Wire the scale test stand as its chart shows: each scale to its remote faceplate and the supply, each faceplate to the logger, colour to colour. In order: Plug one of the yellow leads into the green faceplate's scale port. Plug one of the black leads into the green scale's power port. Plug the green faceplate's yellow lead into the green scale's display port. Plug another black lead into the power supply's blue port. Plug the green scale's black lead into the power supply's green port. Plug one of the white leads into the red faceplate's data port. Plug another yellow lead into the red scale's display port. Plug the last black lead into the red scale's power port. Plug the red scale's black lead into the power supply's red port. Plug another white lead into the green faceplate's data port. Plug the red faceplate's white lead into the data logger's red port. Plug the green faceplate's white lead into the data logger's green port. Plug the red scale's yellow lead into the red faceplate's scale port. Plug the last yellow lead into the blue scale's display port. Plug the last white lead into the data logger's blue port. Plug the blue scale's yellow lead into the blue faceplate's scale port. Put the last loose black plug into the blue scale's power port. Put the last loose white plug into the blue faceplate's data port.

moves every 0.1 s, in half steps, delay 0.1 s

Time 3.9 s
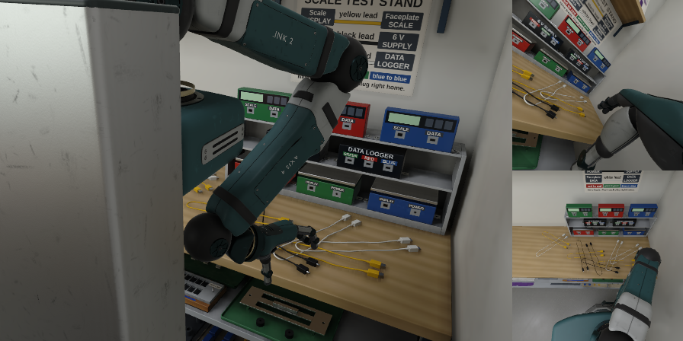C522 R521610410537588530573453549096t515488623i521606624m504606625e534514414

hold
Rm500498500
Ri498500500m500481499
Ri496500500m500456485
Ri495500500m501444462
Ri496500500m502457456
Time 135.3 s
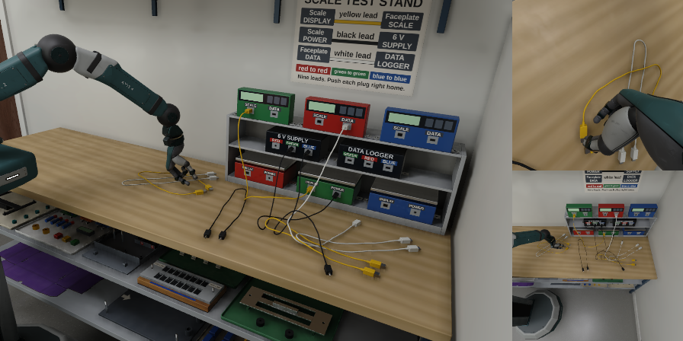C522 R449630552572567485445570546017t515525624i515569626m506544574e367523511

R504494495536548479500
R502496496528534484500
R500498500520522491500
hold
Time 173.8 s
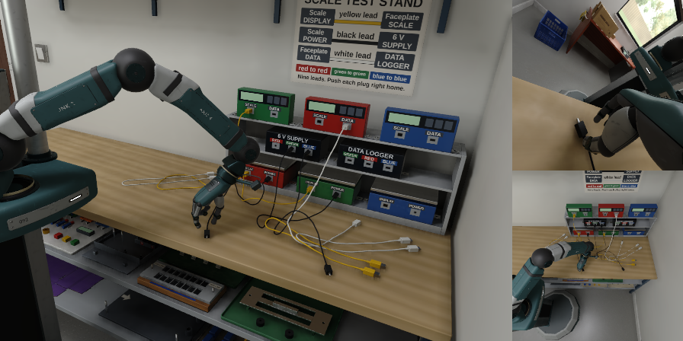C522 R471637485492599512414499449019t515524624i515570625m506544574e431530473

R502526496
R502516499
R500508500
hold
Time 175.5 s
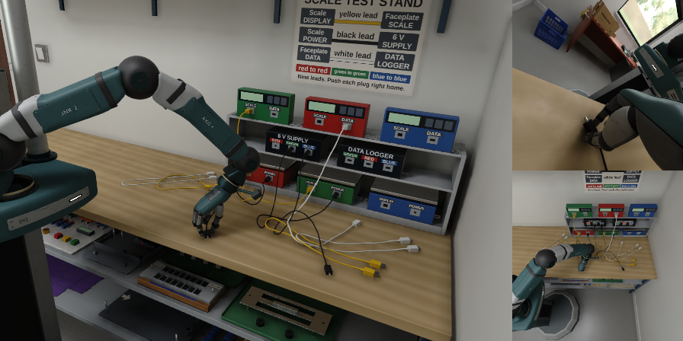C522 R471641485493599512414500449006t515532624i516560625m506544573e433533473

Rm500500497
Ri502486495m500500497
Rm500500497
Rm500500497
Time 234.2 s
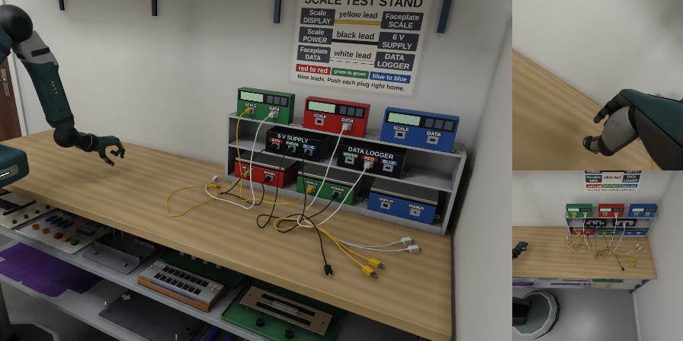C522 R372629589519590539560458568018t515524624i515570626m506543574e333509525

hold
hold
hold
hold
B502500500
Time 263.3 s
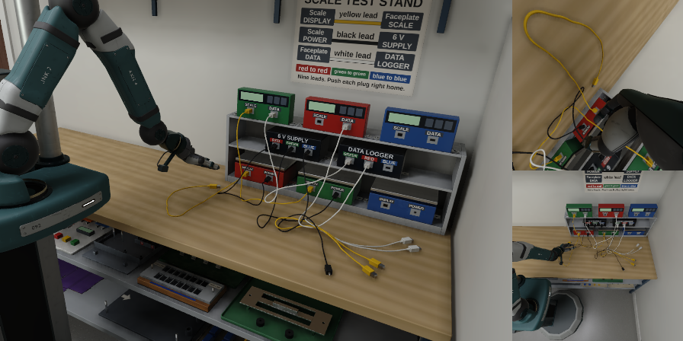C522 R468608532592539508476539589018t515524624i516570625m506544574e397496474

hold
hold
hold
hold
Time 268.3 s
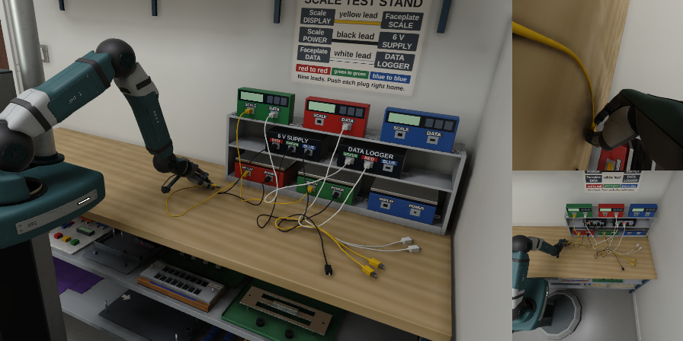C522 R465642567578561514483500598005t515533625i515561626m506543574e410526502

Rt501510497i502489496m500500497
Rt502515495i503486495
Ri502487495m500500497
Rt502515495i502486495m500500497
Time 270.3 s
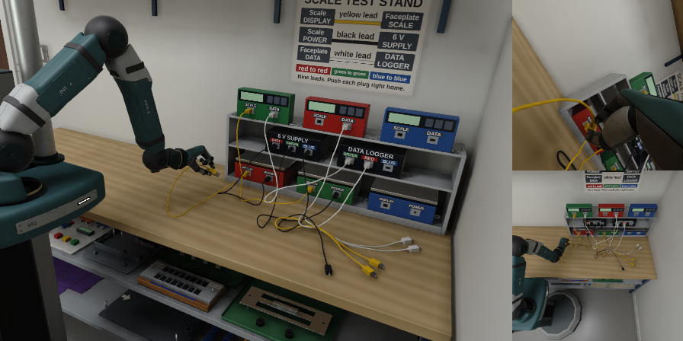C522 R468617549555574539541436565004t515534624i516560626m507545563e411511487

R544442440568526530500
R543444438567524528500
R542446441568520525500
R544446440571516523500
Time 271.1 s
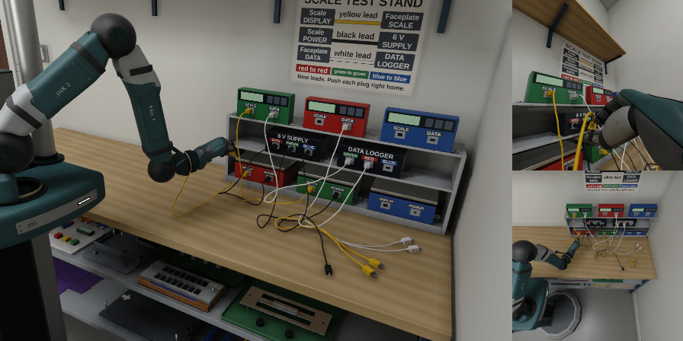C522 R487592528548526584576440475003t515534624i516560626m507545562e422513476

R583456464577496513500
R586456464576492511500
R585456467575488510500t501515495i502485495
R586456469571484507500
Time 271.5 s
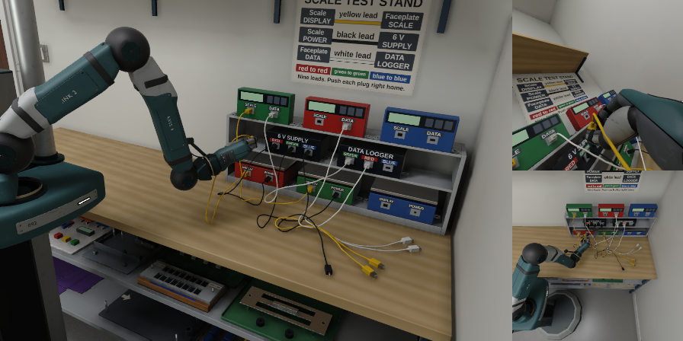C522 R504580521543480588583470453003t515534624i516560626m507545562e430521474

R592464479559484505500
R598474494541488504500
R603484510524494502500
R605494522510498501500
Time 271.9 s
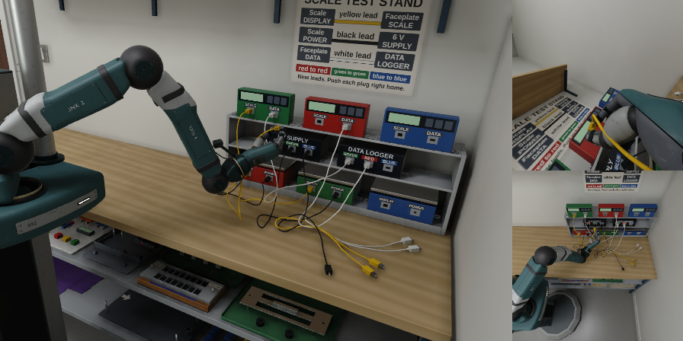C522 R524572519535448578589491455003t514534624i516560626m507545562e437532473

R599500531
R585502531
R565504529
R549506529497500502500
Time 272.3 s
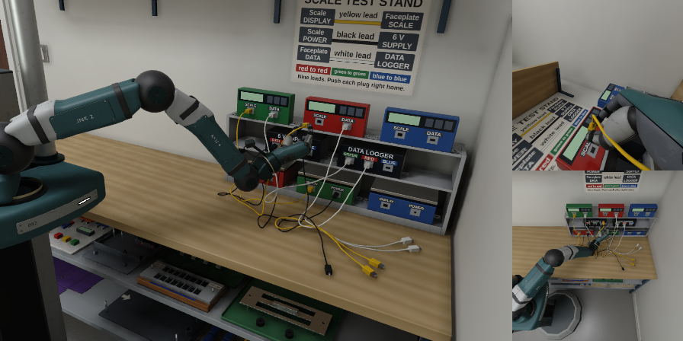C522 R544571526534446577589492455003t514534624i516560626m507545562e442545475

R540506530
R535506528499498503500
R525506520
R514504513498500501500
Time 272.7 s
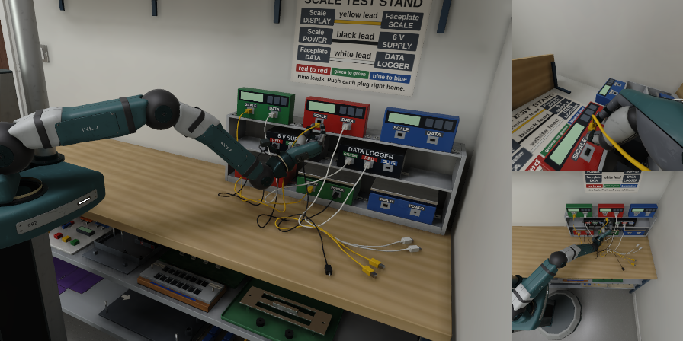C522 R552572532533446577590493456003t514534624i516560626m507545562e444555477

R506502506t502513496i502486496
R504502502t501508497i501491497
Rt502507498i501492498m500500501
hold
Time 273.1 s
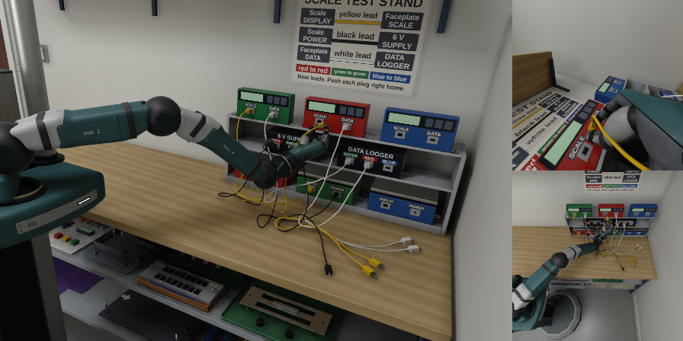C522 R554573533534447578590493456004t514533624i516560626m507545562e444556477

hold
Rm500500501
hold
hold
R491494512501496506500
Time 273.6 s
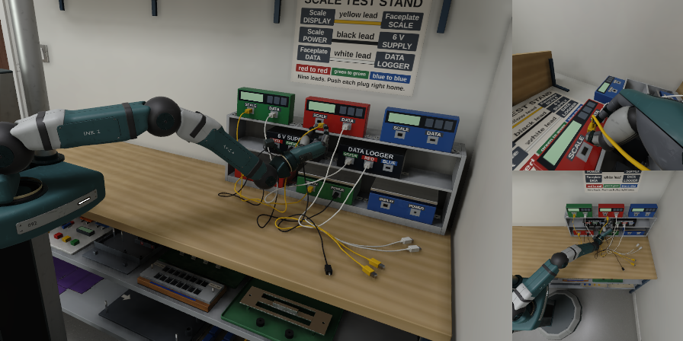C522 R554573533534447578590493456004t515533624i516559626m507545564e444556477

R481492523503492510500
R486492520
R496498509501498502500
R501500506
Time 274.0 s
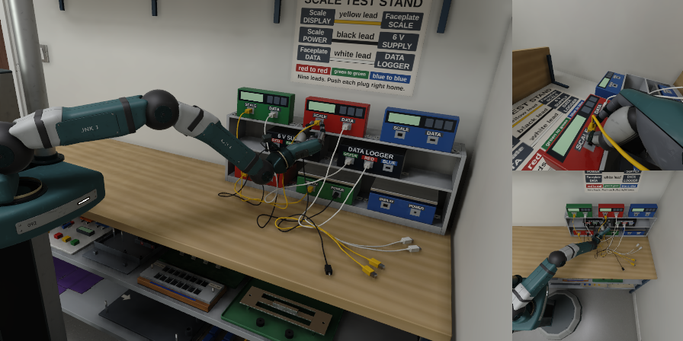C522 R551572537533447578591497460004t515533624i516559626m507545564e443553479

R501500506
R501498506
R503500505
R501500506500500500500
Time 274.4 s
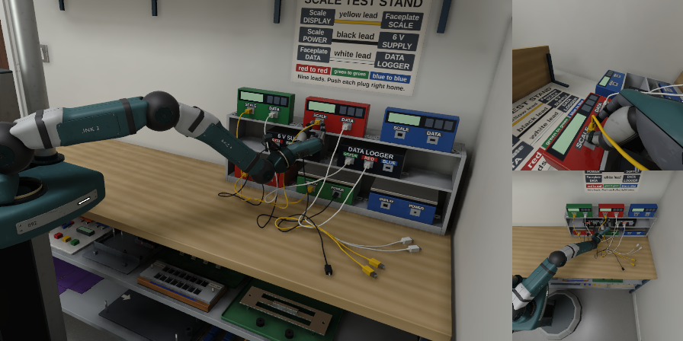C522 R552572538533447578592497460004t515533624i516559626m507545564e443554479

R501502506
hold
R500500504t501510497i501490497
R500498504t500512497i501489496
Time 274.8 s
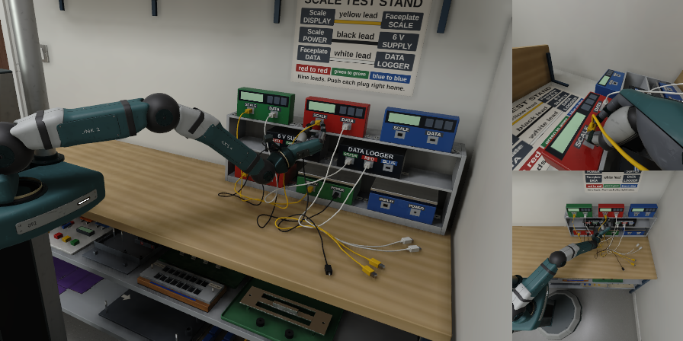C522 R552572539533447578592497460004t515533625i516559626m507545564e443555479

Rt501513497i502488496m500500499
Rt501515496i502487495
Rt501516495i502485495
R500498504498500501500t502520493i503482493
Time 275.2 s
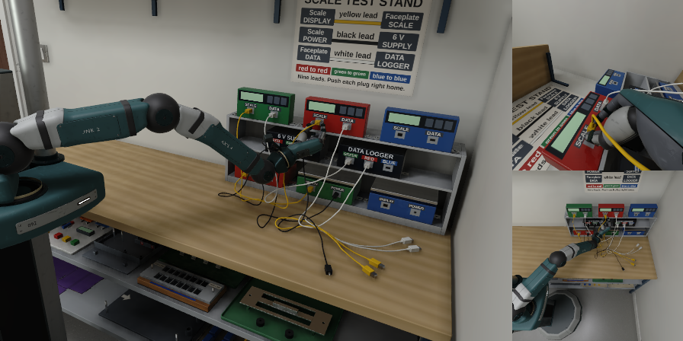C522 R552572539533447578592497460004t515533625i516559625m507545563e443555479

R498500508489502504500t503528488i505474488
R494500510481506507500t503530488i505472487
R496500509486504504500t503529487
R499500510i505471486
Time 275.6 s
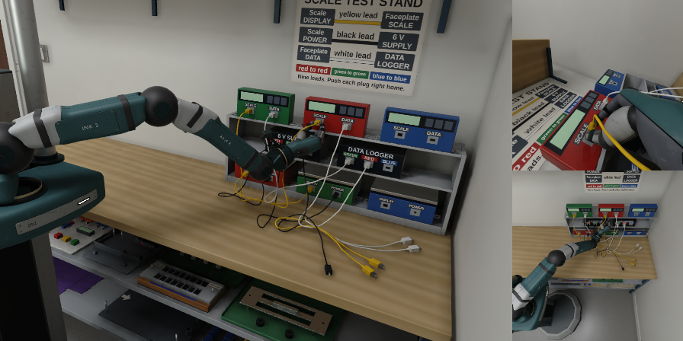C522 R552573540536455582591496458002t516535625i517559626m507545563e442550479

R500500512
R502498515
R503500517498498501500
R502500520
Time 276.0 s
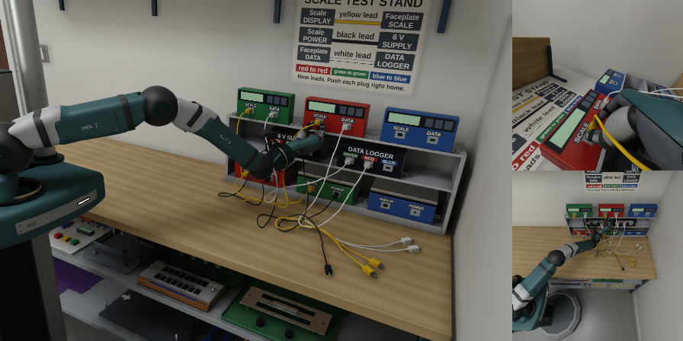C522 R552573540536456582591497458002t516535624i516559626m507545563e442551479

R503500521
R502500524
R501500522
hold
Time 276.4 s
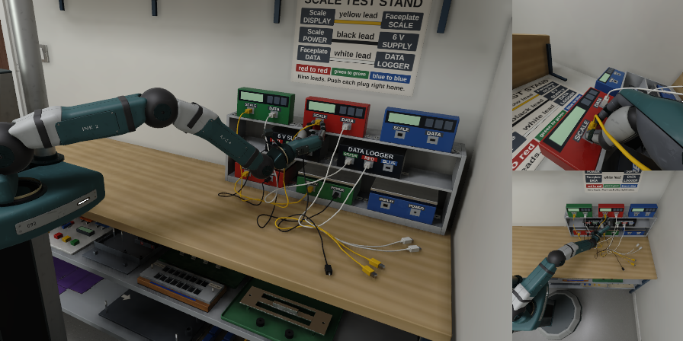C522 R553573542536456582591497459002t516535624i516559626m507545563e442552480

hold
R503498512t502525489i505474488m500500501
R502498508t500512496i502488495m500498503
R502500508t499497499i500504499m499500506
R501500506t499491500i499510500m499499507
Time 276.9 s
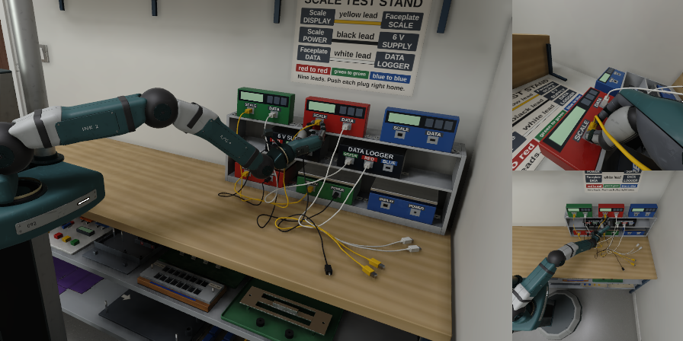C522 R553573542536456582591497459003t516534624i516559625m507544565e442552480

Rt499490500i499510500
Ri499509501m500500502
R499500491500502500500i500504500m500500502
R497504483t500499500i500501500m500500502
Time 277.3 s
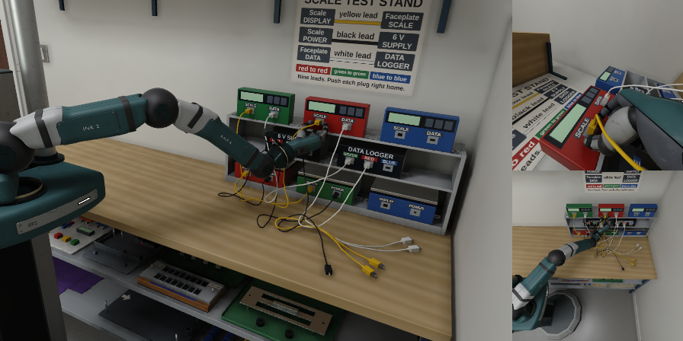C522 R553573543536456583591497459017t515524624i515570625m506543570e442552480

R491508473500502500500i500499500
R486512464500504500500m500500502
R481514455499504498500m500500502
R479516448500506500500
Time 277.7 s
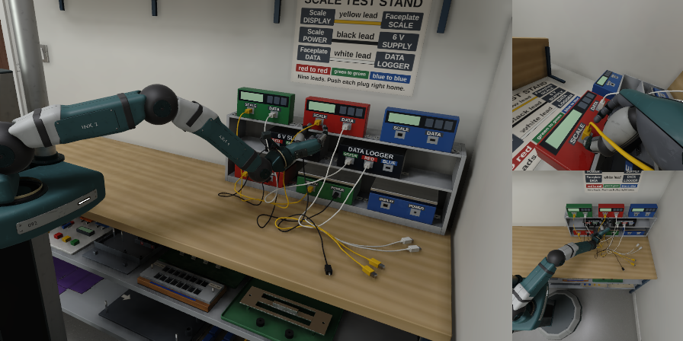C522 R551575536538456582590496456018t515524624i515570625m506543573e442547477

R473516433500508500500
R468514421502508499500
R466512418502510499500
R467514422500508500500
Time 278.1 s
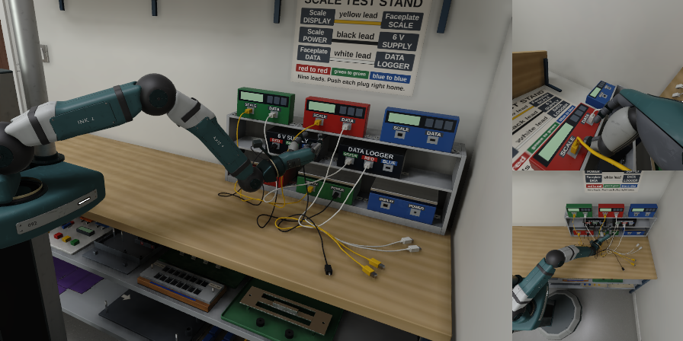C522 R545579520543456579587497451018t515524624i515570625m506543574e442540472

R460514435501506506500
R453514451501502513500
R436518458500500528500
R418524462501498541500
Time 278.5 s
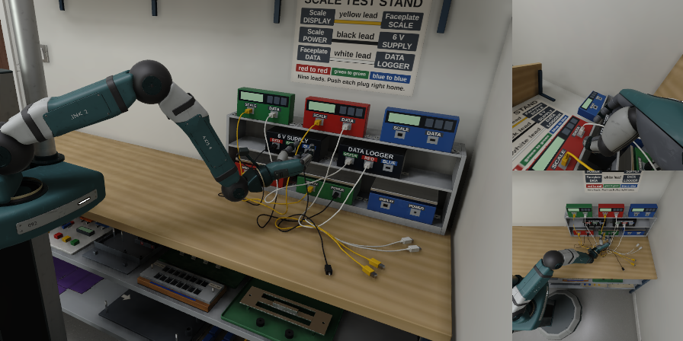C522 R535582507549460577585503448018t515524624i515570625m506543574e438529467

R403528473501496550500
R399532485502494559500
R400538503498494568500
R401542516496494574500
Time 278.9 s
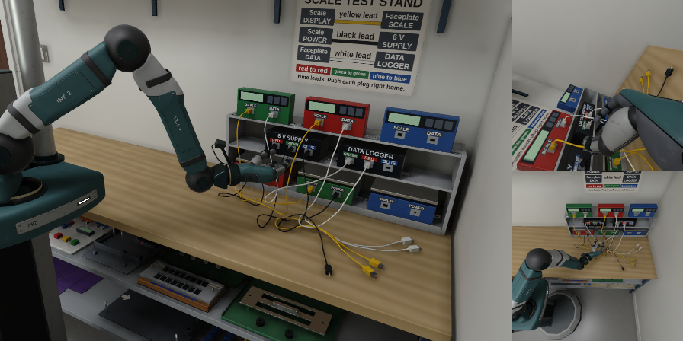C522 R515590501559482579578537450018t515524624i515570625m506543574e423509463

R401542525494494577500
R403544528490496578500
R406542529486498575500
R417538528485500569500
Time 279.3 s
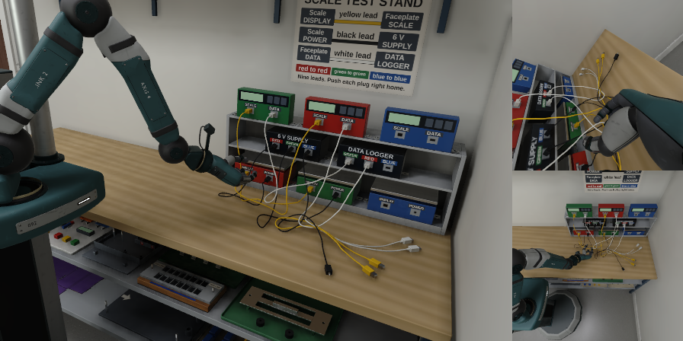C522 R494600506557518580548571449018t515524624i515570625m506543574e405496461

R437528523486500552500
R458516515490500534500
R480508509494500517500
hold
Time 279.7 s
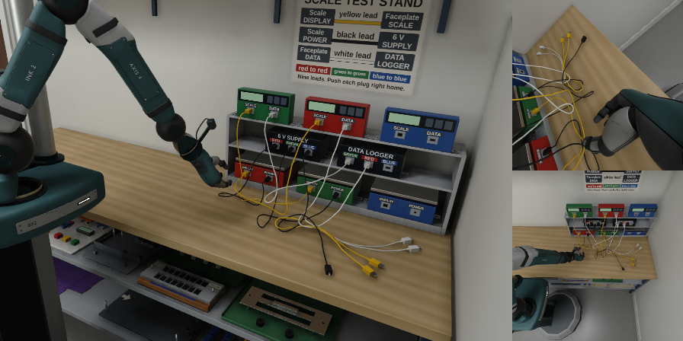C522 R482607509547542577523579443018t515524624i515570625m506543574e400493461

hold
hold
hold
hold
B502500500
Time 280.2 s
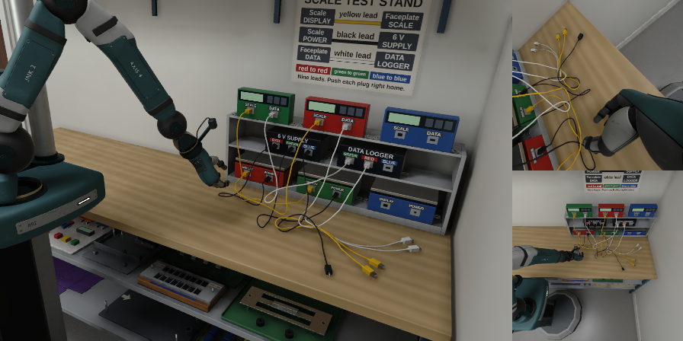C522 R482607510547543577522579443018t515524624i515570625m506543574e400493461

B508500500
B517500500
B527500499
B536500498
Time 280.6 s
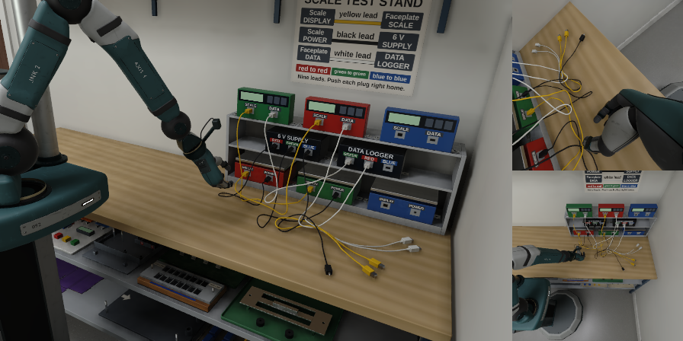C522 R488607507547543577522579443018t515524624i515570625m506543574e407493458

B543500498
B550500498
B556500499
B561500499
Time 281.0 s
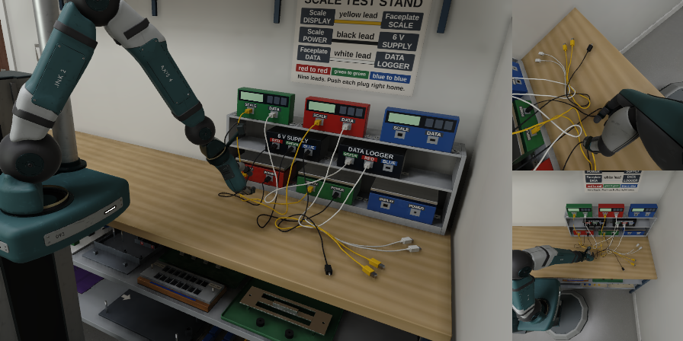C522 R507607497547543577522579443018t515524624i515570625m506543574e426493449

B565500499
B568500499
B570500499
B569500499
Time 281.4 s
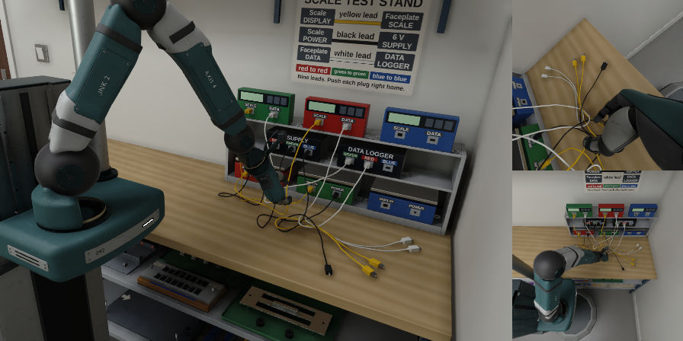C522 R534607484547543577522579443018t515524624i515570625m506543574e452493435

B568500499
B565500499
B562500499
B557500499
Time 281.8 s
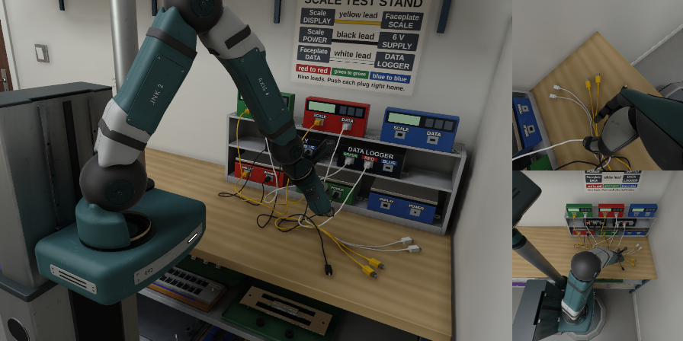C522 R560607470547543577522579443018t515524624i515570625m506543574e478493422

B551500499
B543500499
B536500500
B527500500
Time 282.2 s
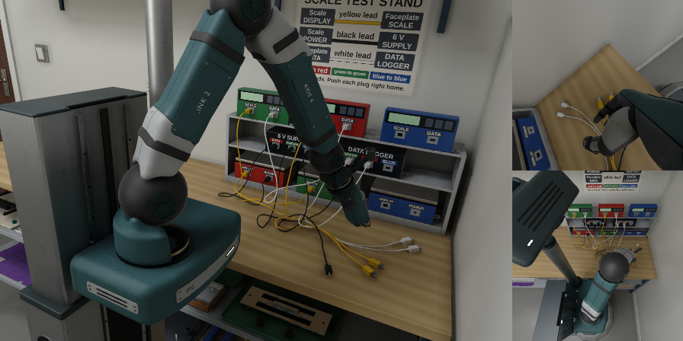C522 R577607461547543577521579443018t515524624i515570625m506543574e495493413

B519500500
B510500500
hold
hold
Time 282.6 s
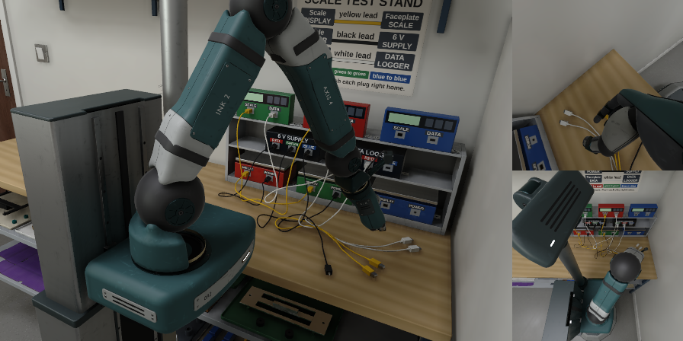C522 R582607459547543577521579443018t515524624i515570625m506543574e500493411

hold
hold
R500502500499500503500 B500500500
R500506500497504511500
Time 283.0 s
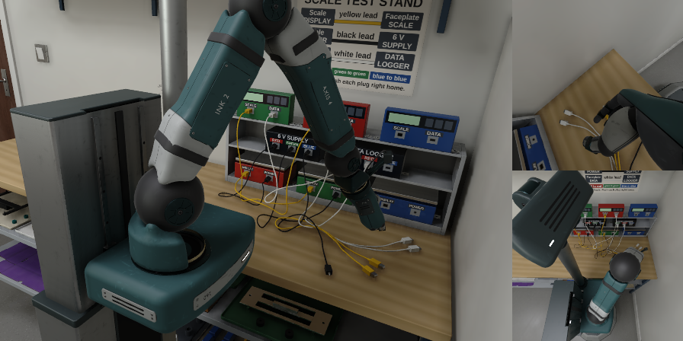C522 R582607459547544577521579442018t515524624i515570625m506543574e500493411

R501514502496508521500
R503528505490516538500
R505540509482524557500
R506548510474530566500
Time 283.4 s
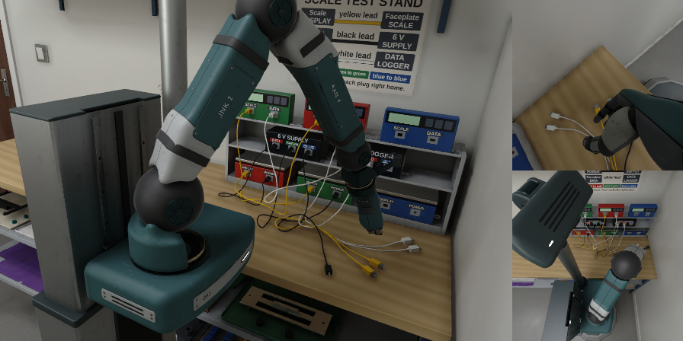C522 R582613459541562567491576436018t515524624i515570625m506543574e505497415

R506554510468534569500
R507556512461536569500
R509556511456536565500
R510554513455532558500
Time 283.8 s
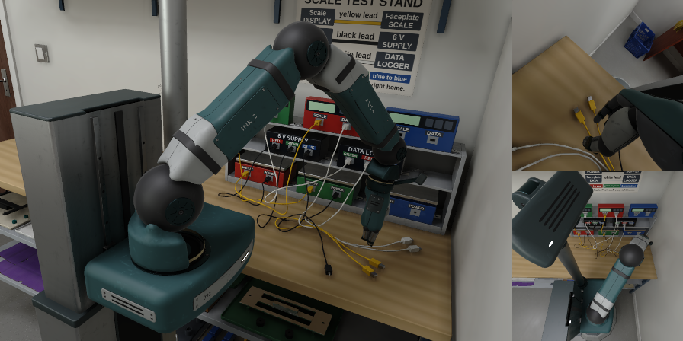C522 R583626460516591538442539429018t515524624i515570625m506543574e524517427

R509552511457526550500
R504540507467518535500
R502524503478512522500
R501512502490506510500
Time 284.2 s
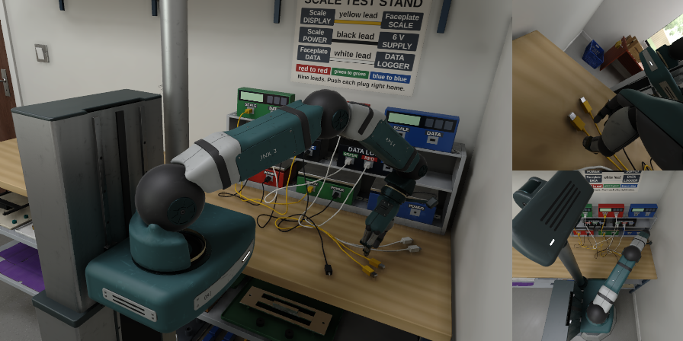C522 R583634461492599512426502433018t515524624i515570625m506543574e536544435

R502506499497502502500
hold
R500500500500500500500
hold
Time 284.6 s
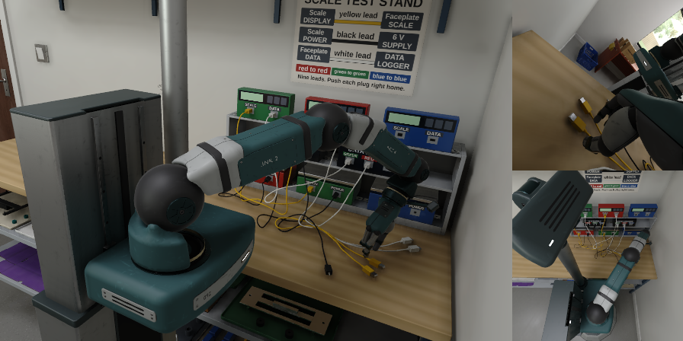C522 R583635461491599510425500434018t515524624i515570625m506543574e537547436

hold
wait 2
R501504495t500502500i500497500
R506508490500502500500t501506499i501494499m500500499
R508514486t500501500i500498500m500501500
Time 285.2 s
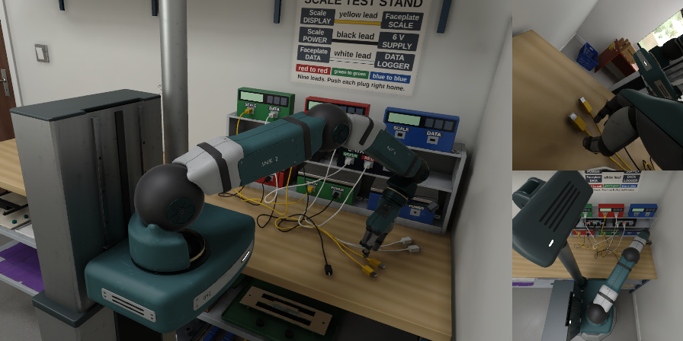C522 R583636461491599511425500434016t515525624i515569626m506543574e537547435

R509518488500504500500t500505499i500495499m500500499
R506520490t500499500i499500500m500500501
R503518494t500504500i500495499m500500499
R502512496t500498501i500502501m500500501
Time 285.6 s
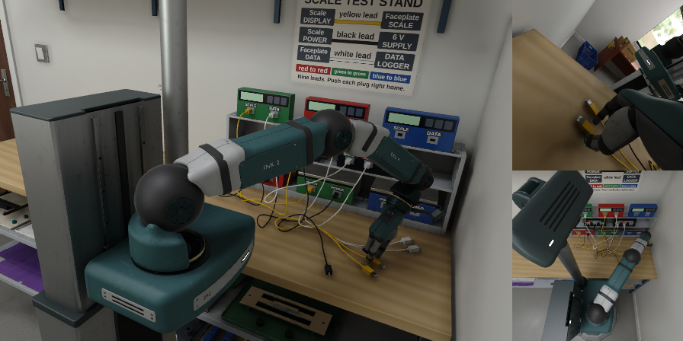C522 R585640458491599511423500436011t515528623i515565625m506543573e539550434

R502508499
hold
R499504498i499503500
Rt500505500i500496500
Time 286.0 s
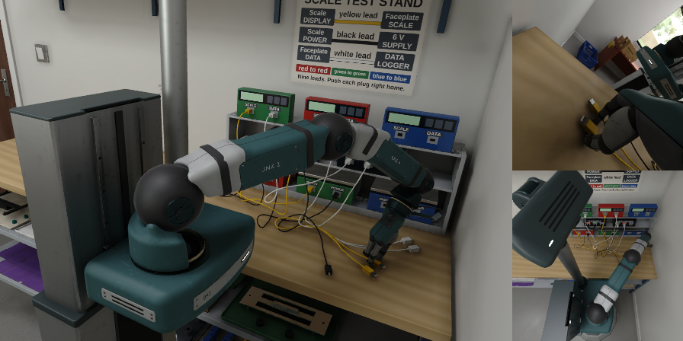C522 R585641458491599511423500436012t515527624i516564625m506543574e539551434

hold
hold
Rt500505500i500495500
Rt500504500i500494500
